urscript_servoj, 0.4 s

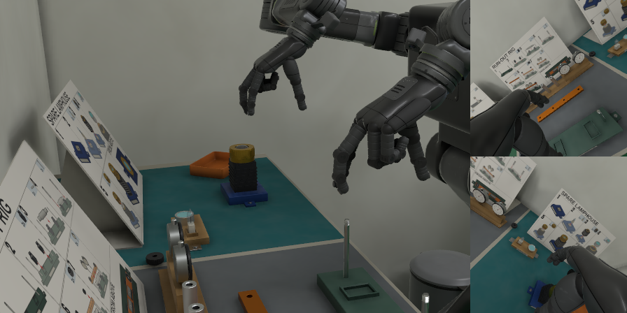R joints 103 18 -84 111 -114 98 -88, 437 5 231, 0 0 -100, 100 -4 0, 94, tips 15 -9 124, 23 99 125, 6 103 125, -10 40 66, -21 39 60. L joints 22 69 11 116 69 -93 20, 410 430 216, 0 0 -100, -100 0 0, 96, tips 15 12 123, 23 -106 124, 6 -106 125, -10 -40 67, -22 -39 60. Torso joints 302. Base. Camera 746 1104 471, -19 -94 -29, -98 21 -4
servoj([1.7980, 0.3225, -1.4624, 1.9328, -1.9845, 1.7076, -1.5424]) # right
rq_move(4) # right
set_thumb([0.015, -0.009, 0.124]) # right
set_index([0.023, 0.099, 0.125]) # right
set_middle([0.006, 0.103, 0.125]) # right
set_ring([-0.010, 0.040, 0.066]) # right
set_little([-0.021, 0.039, 0.060]) # right
servoj([0.3894, 1.2000, 0.1925, 2.0204, 1.2015, -1.6232, 0.3504]) # left
rq_move(0) # left
set_thumb([0.015, 0.012, 0.123]) # left
set_index([0.023, -0.106, 0.124]) # left
set_middle([0.006, -0.106, 0.125]) # left
set_ring([-0.010, -0.040, 0.067]) # left
set_little([-0.022, -0.039, 0.060]) # left
set_torso([0.302])
set_base([0.000, 0.000, 0.0000])

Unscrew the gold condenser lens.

servoj([1.9927, 0.1769, -1.7224, 1.7759, -1.7419, 1.7938, -0.9928]) # right
rq_move(76) # right
set_thumb([0.015, 0.006, 0.124]) # right
set_index([0.024, 0.087, 0.126]) # right
set_middle([0.006, 0.089, 0.125]) # right
set_ring([-0.011, 0.040, 0.067]) # right
set_ring([-0.010, -0.041, 0.067]) # left
set_little([-0.021, -0.039, 0.059]) # left
set_base([0.000, 0.000, -0.0001])
